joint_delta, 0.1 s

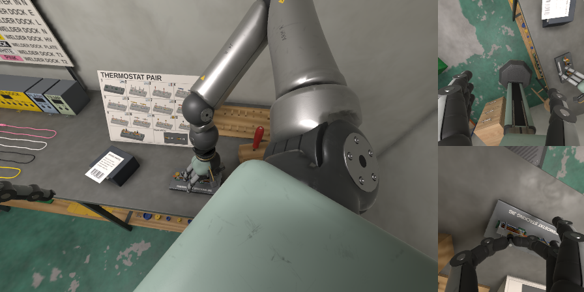R joints -55 129 29 143 -52 -11 106, 319 -275 60, 1 0 -100, 50 87 1, 6, tips 0 -14 129, 23 77 145, 0 10 131, -23 77 145. L joints 145 28 -110 121 -71 45 -88, 398 102 361, 0 0 -100, 0 -100 0, 126, tips 0 76 145, 23 -74 147, 0 -74 147, -23 -74 147. Torso joints 738. Base. Head -52 52. Camera 100 -60 637, 38 -48 -79, -79 -62 0

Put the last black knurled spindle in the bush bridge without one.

R498499499499502499490499t500499500i500500500r500500500 B500500500
